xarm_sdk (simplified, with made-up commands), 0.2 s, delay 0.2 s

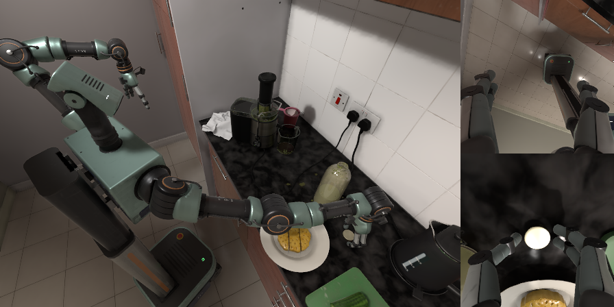R 494 -700 917, -2 -1 -100, -76 -65 2, 51, tips 0 -34 145, 12 34 146, -12 34 147. L 314 325 1198, 0 0 -100, 0 -100 0, 126, tips 0 75 145, 12 -74 147, -12 -74 147. Camera -54 -614 1770, 49 47 -73, 66 -75 -4
right.set_servo_cartesian([493.7, -700.0, 917.1, 178.7, 0.0, -49.1])
right.set_gripper_position(343)
right.move_thumb(0.0, -34.5, 145.4)
right.move_index(11.5, 33.5, 146.4)
right.move_middle(-11.5, 33.6, 146.7)
left.set_servo_cartesian([313.8, 325.3, 1197.5, 180.0, 0.1, 0.0])
left.set_gripper_position(850)
left.move_thumb(0.0, 75.1, 145.4)
left.move_index(11.5, -74.1, 146.5)
left.move_middle(-11.5, -74.1, 146.5)

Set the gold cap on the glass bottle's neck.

right.set_servo_cartesian([494.1, -699.9, 915.7, 178.6, 0.0, -49.2])
right.set_gripper_position(260)
right.move_thumb(0.0, -27.7, 145.4)
right.move_index(11.5, 26.2, 146.4)
right.move_middle(-11.5, 26.3, 146.7)
